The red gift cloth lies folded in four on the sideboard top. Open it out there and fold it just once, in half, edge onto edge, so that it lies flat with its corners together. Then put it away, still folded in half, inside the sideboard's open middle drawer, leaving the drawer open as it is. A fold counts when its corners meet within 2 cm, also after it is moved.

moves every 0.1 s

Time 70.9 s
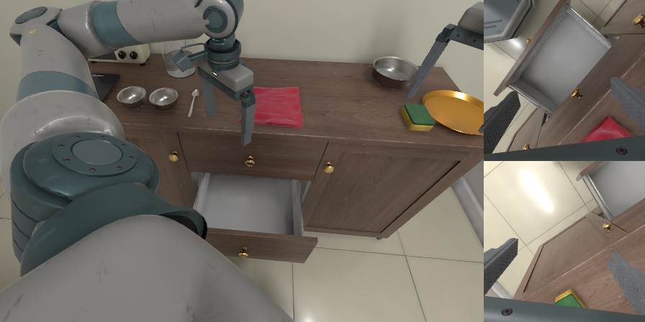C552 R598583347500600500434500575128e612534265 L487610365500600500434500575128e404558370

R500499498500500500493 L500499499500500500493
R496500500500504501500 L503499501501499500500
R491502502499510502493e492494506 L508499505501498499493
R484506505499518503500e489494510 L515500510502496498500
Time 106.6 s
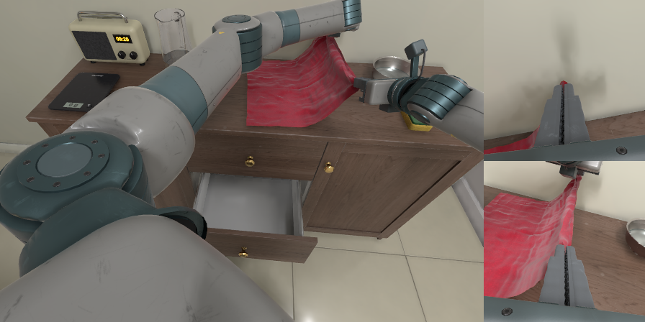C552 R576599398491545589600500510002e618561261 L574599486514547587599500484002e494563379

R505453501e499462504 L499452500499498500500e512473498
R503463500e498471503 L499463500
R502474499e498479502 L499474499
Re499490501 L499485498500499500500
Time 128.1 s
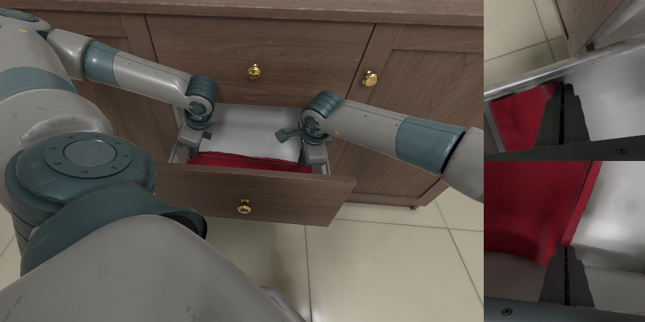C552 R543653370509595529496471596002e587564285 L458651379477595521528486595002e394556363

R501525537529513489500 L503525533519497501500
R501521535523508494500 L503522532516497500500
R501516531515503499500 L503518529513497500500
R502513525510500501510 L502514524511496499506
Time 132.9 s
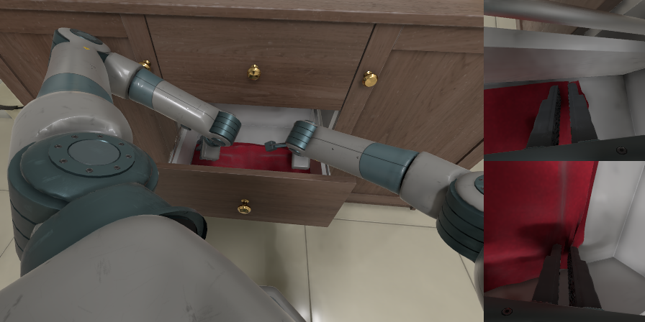C552 R545662388518582554507444583011e579577286 L460661395462578550510450586012e412569373

R499492504 L500492506
R499486501 L500486502
R499478498501500500530 L500479498501500500529
R498470494502497502500 L501470493503500500500
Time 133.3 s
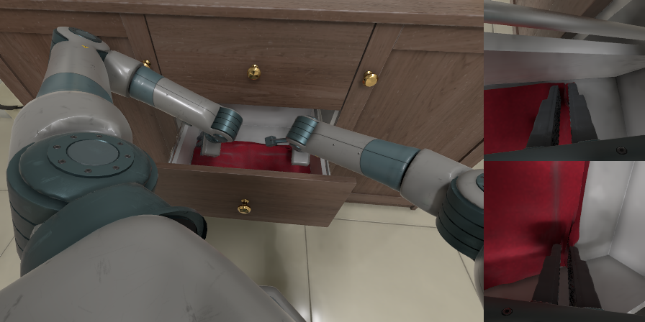C552 R545658389517582554510444582016e579575286 L460658397461577550510449585012e411568373

R496464489504494503540 L502463487505500500540
R495462487505492504529 L503460484506499499529
R494465486505491504500 L503463484507499499500
R495475490 L502474488
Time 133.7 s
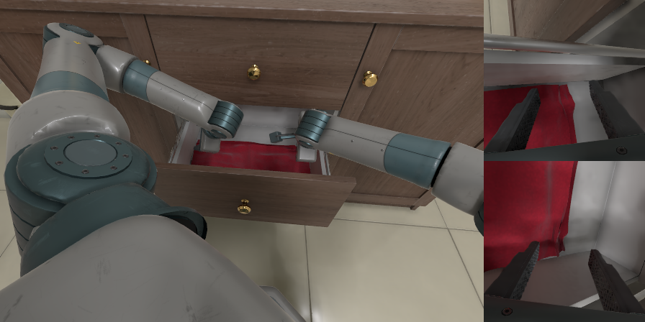C552 R544648386511580559506440580070e588569283 L461646393461574554509444583070e409565372

R497486494502496502500
hold
hold
hold
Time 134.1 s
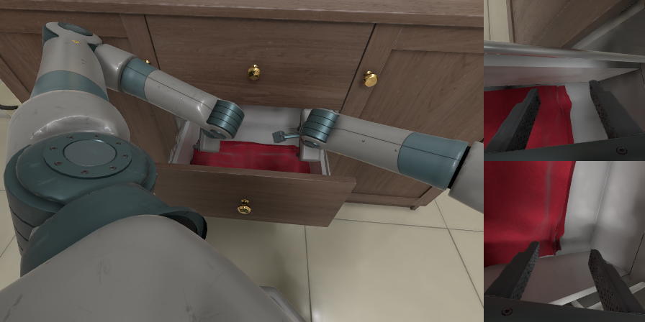C552 R543645385507579560505439579070e591567282 L461643392461573556509442581070e409565372

hold
R497505498498505503482 L500505500495506504482
R494512497495511507464 L500513501489514509464
R490521495493518511500 L500522503483521514500
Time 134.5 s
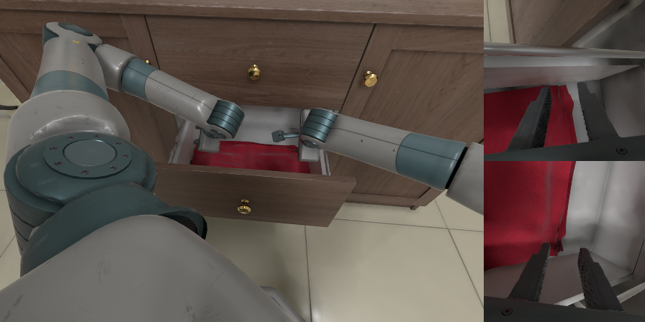C552 R542646384508581559510441580034e590568282 L461645392461574555515446583034e409565372

R489526494492521513482 L500527503480525517482
R490528494493520512500 L500529503482524516500
R492528495494516509496 L500529501485520513496e507503504
R495526496496510506500 L500526501490513508500
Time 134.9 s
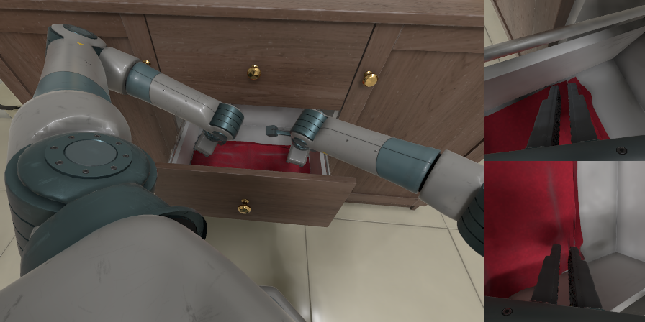C552 R539655383508586550534450580012e584575284 L461654393461578550544468584012e411567373

R496522498498505503497 L500523500495507504497
R499519499 L500518500498503501500
R500514498 L500515498
R499510493498501501500 L500509493497501500500
